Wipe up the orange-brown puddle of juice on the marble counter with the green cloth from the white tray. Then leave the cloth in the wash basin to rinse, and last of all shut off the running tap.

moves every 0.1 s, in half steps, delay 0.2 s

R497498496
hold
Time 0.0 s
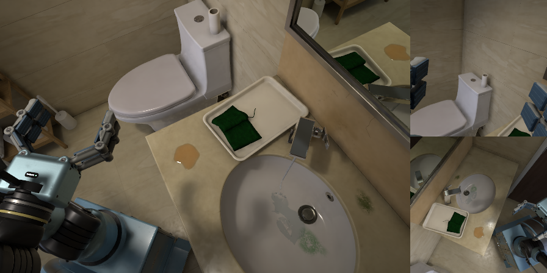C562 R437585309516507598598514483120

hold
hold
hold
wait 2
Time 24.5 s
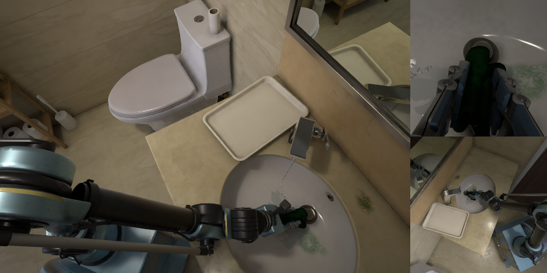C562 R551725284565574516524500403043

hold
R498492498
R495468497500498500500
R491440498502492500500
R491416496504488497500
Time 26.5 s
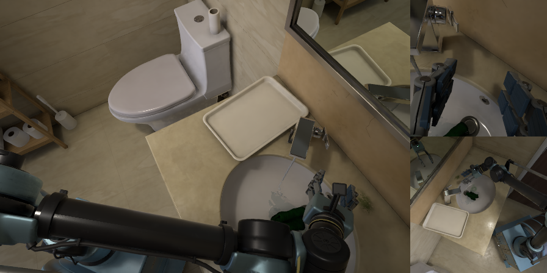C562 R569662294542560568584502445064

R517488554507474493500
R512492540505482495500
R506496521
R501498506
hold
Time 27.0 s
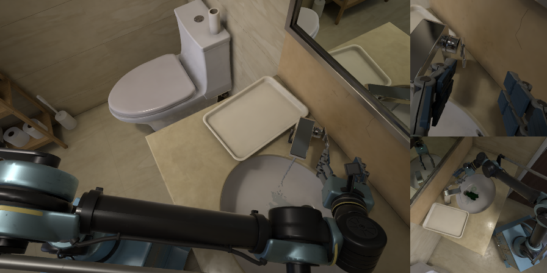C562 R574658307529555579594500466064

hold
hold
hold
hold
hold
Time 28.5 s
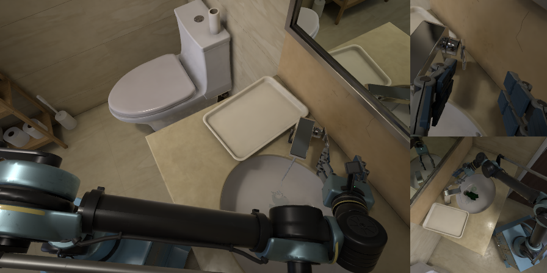C562 R574658307529554579594500466064

R521524526500500500460
R525530534500500500460
R520524531500500500460
R514522532500500500474
R508520529
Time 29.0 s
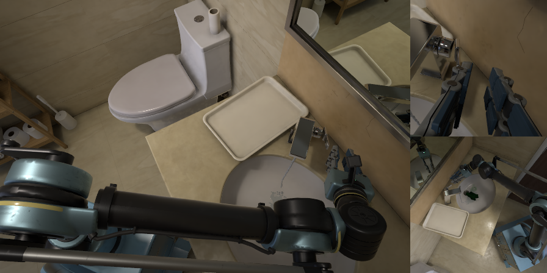C562 R578663313529554579594500466018

R494512524
R485506517
R478500512
R477498509
R475498507
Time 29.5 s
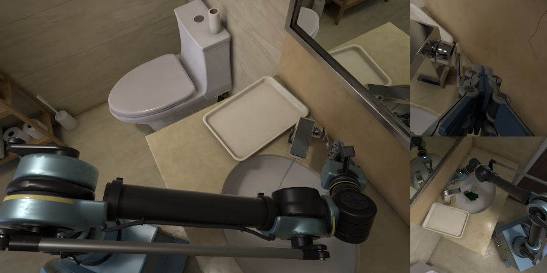C562 R578667320529554579594500466000

R477498507
R483498505
hold
R503498495
R512498487
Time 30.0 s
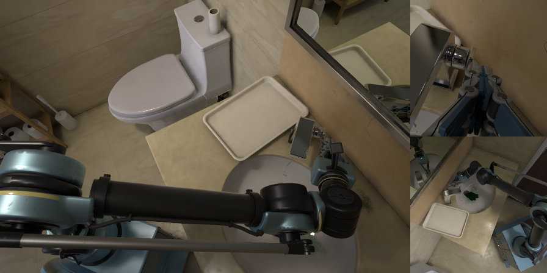C562 R573667322529554579594500466000

R516492477
R514484467
R503472455
R493464444
R487462445
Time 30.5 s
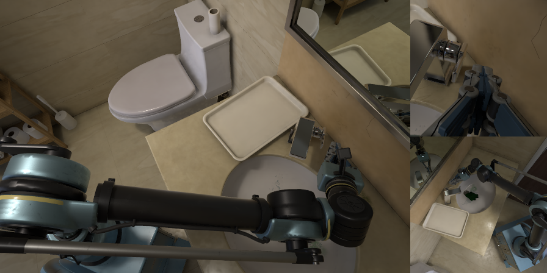C562 R575665318529554579594500466000

R490470457
R495482474
hold
hold
hold
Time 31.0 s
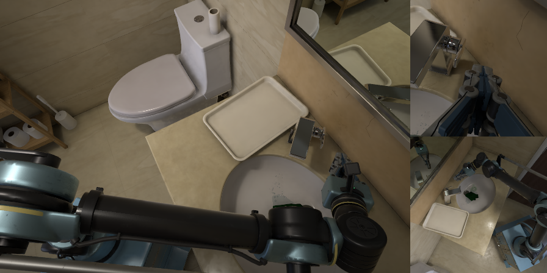C562 R574658307529554579594500466000

hold
hold
hold
hold
hold
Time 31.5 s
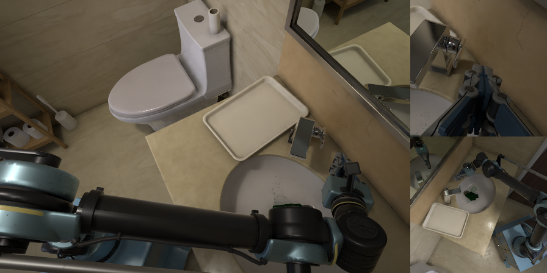C562 R574658307529554579594500466000

hold
hold
hold
hold
hold
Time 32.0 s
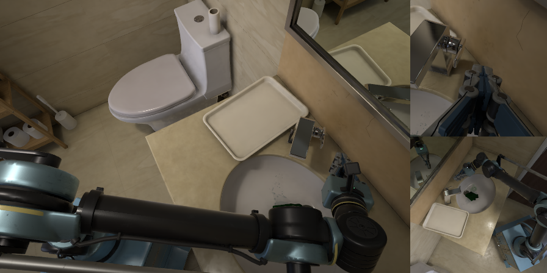C562 R574658307529554579594500466000

hold
hold
hold
hold
R494484481500500500540
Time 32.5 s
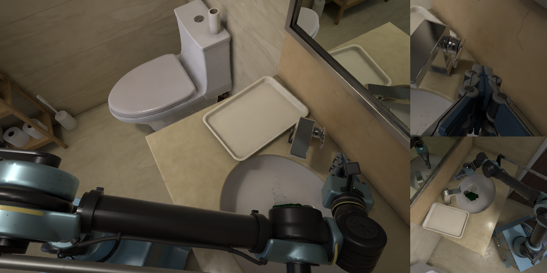C562 R574658307529554579594500466000

R491470463500500500540
R488458449500500500540
R488456447500500500540
R487460454500500500540
R491470463500500500540
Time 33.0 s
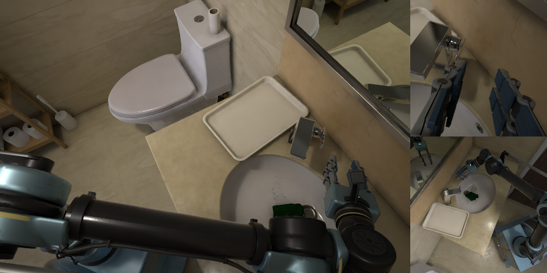C562 R572652299529555579594500466044

R494484481502500500540
R498494492502500500527
hold
hold
hold
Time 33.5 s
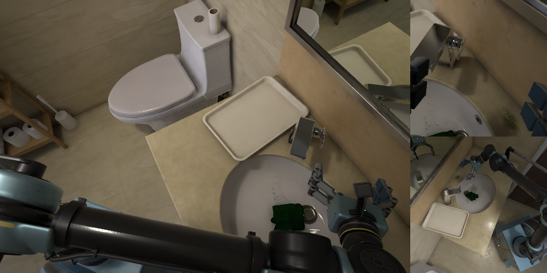C562 R570647293529554579594500466120

hold
hold
hold
hold
hold
